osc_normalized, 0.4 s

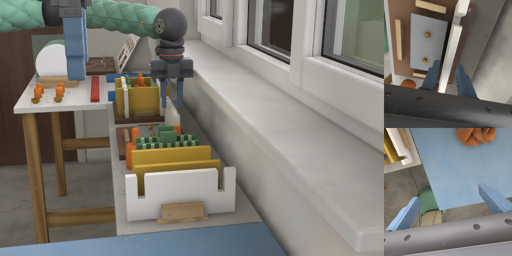R 617 -408 338, 0 0 -100, 0 -100 0, 110. L 823 201 114, 0 0 -100, 100 -1 0, 30. Base. Camera 650 -1039 445, 17 94 -31, 98 -18 0

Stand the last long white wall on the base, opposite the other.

[0.000, -0.002, 0.000, 0.000, 0.000, 0.000, -1.00, -0.039, -0.369, 0.245, 0.001, -0.002, -0.338, 0.45, 0.000, 0.000, 0.000]
